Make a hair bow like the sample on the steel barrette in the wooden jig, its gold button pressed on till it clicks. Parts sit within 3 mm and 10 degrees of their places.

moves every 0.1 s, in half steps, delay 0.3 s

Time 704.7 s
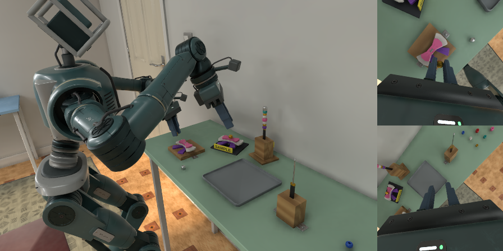C523 R525573417541591496491500400028e465552362 L484616503525596487454500411016e444581578

L502524501
L500512500
hold
L500500500
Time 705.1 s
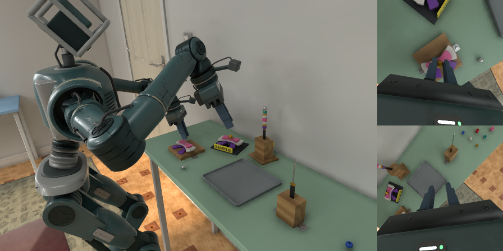C523 R525573417541591496491500400028e465552362 L491622505529595492473500404016e444584577

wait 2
L498502499
L498506499
L500510500
L500510500
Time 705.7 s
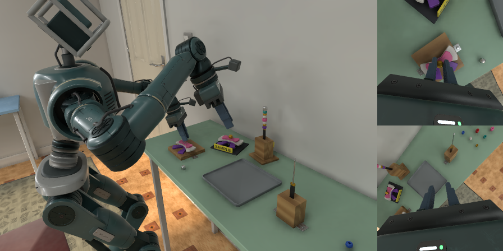C523 R525573417541591496491500400028e465552362 L491624505529595492473500404016e443585577

L500510500
L500510500
hold
hold
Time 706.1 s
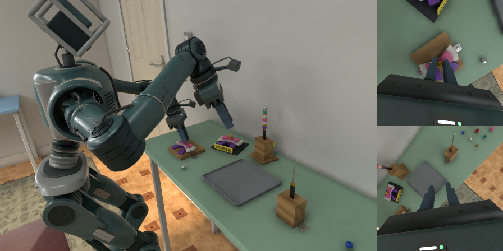C523 R525573417541591496491500400028e465552362 L491626505529595492473500404016e443586577

hold
L500502500500500500511
L500500500
hold
hold
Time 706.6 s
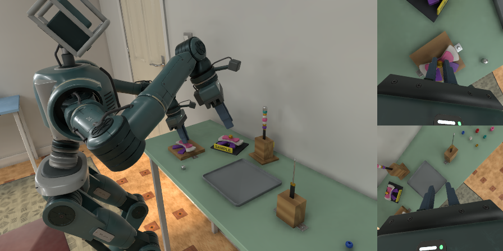C523 R525573417541591496491500400028e465552362 L491626505529595492473500404016e443586577

L498492499502500505500
L497486501505500510473
L497484501506500519500
L495486502507500528500
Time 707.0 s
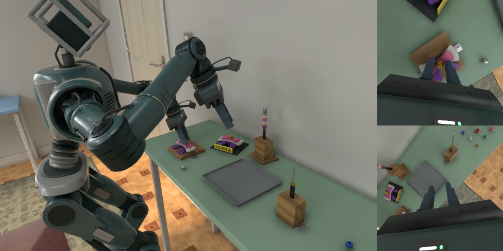C523 R525573417541591496491500400028e465552362 L491626505529595492473500404027e443586577

L496490501508500531500
L497496501509500529500
L499502502508500520500
L500508500504500512500
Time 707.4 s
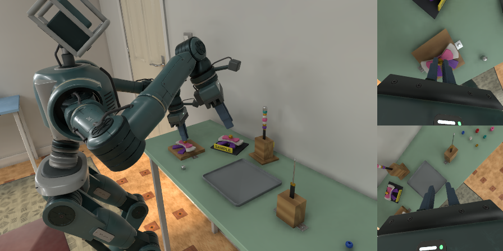C523 R525573417541591496491500400028e465552362 L490624505516599495473500404008e447583573

L500510500
L500510500
L499512502
R500500500 L499516502
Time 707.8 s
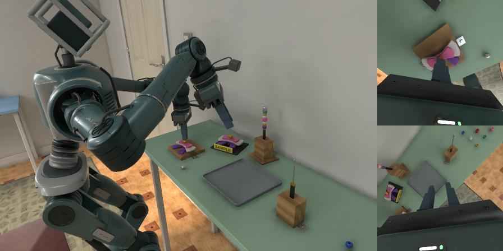C523 R525573417541591496491500400028e465552362 L490624505500600500473500404000e450581568

L499518502
L500520500
L500524500
L499528502
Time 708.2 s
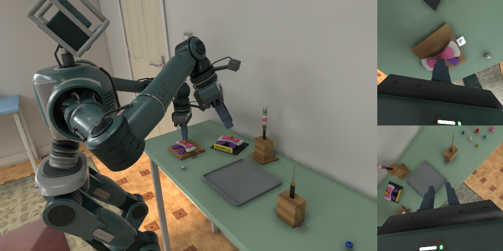C523 R525572417541591496491500400028e465552362 L490624505500600500473500404000e450582568

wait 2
L499516502
L499500502
L500478500499500497500e503478510
L500452500498500493540e507452515
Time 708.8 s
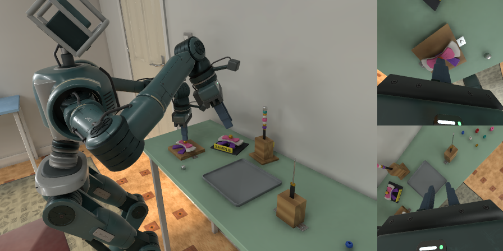C523 R525572417541591496491500400028e465552362 L490625505500600500473500404000e450582568

L500436500495498483540e502448524
L500434500494500476540
L495438502493500474540
L491442501493500474540
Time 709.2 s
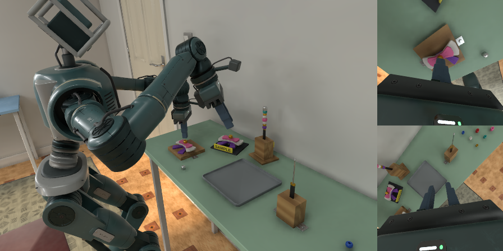C523 R525572417541591496491500400028e465553362 L490620505502600500473500404000e451577570

L489452502493500478540
L490464503495500483534
L493478502498500489500
L496488501498500493500
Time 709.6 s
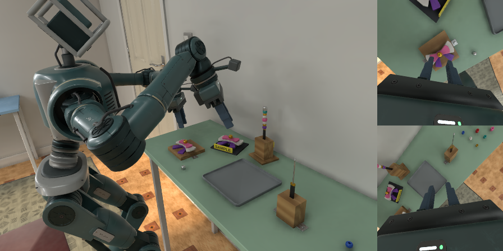C523 R525572417541591496491500400028e465552362 L489606506520598495473500404036e449570576

L497494501
hold
L500500500
hold
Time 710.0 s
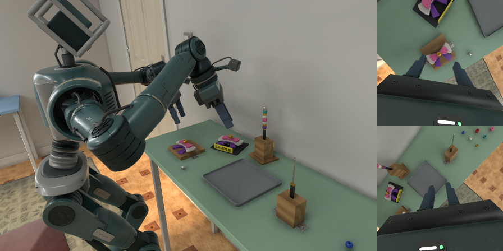C523 R525572417541591496491500400028e465552362 L487601506530595492473500404070e447569579

hold
hold
hold
hold
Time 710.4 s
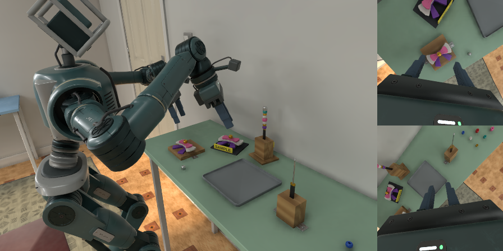C523 R525572417541591496491500400028e465552362 L487600506530595492473500404070e447569579

hold
hold
hold
hold
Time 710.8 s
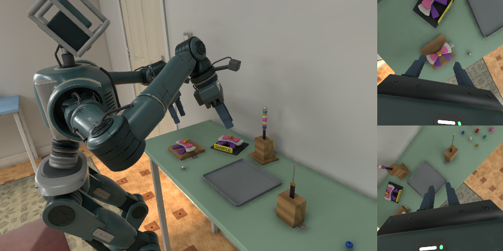C523 R525572417541591496491500400028e465552362 L487600506530595492473500404070e447569579

done
